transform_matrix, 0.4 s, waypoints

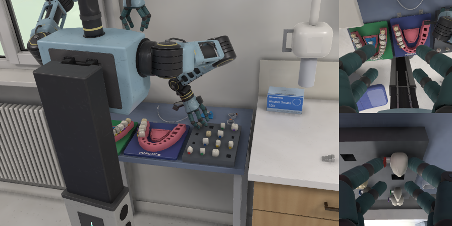R 442 -206 52, 6 -44 -90, 99 14 0, 28, tips 18 -22 131, 19 23 131, -19 20 131, -19 -20 131. L 432 62 480, 0 0 -100, 0 -100 0, 50, tips 19 33 131, 19 -33 131, -19 -33 131, -19 33 131. Base. Camera -851 -679 913, 78 38 -50, 40 -91 -8
right matrix: -0.120 0.991 0.062 0.442 0.890 0.135 -0.435 -0.206 -0.440 0.003 -0.898 0.052; gripper: 0.028; thumb: 0.018 -0.022 0.131; index: 0.019 0.023 0.131; middle: -0.019 0.020 0.131; ring: -0.019 -0.020 0.131
left matrix: 1.000 0.001 -0.002 0.432 0.001 -1.000 0.001 0.062 -0.002 -0.001 -1.000 0.480; gripper: 0.050; thumb: 0.019 0.033 0.131; index: 0.019 -0.033 0.131; middle: -0.019 -0.033 0.131; ring: -0.019 0.033 0.131
base: 0.000 0.000 0.000

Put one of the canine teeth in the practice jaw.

right matrix: -0.120 0.991 0.062 0.443 0.890 0.135 -0.435 -0.205 -0.439 0.003 -0.898 0.052; gripper: 0.013; thumb: 0.018 -0.018 0.130; index: 0.019 0.016 0.130; middle: -0.019 0.013 0.130; ring: -0.019 -0.013 0.130
left matrix: 1.000 0.001 -0.001 0.432 0.001 -1.000 0.001 0.061 -0.001 -0.001 -1.000 0.480
